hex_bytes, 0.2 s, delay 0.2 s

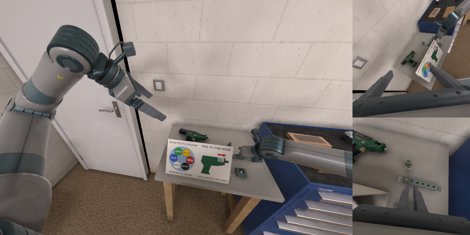R 375 562 446, 2 86 52, 100 1 -6, 15. L -83 209 403, 48 73 48, 47 24 -85, 128. Base. Camera 628, 0 55 84, 100 0 0

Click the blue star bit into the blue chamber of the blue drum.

7DC8068C581081A7FEE1F8017FE804800800800000800800800
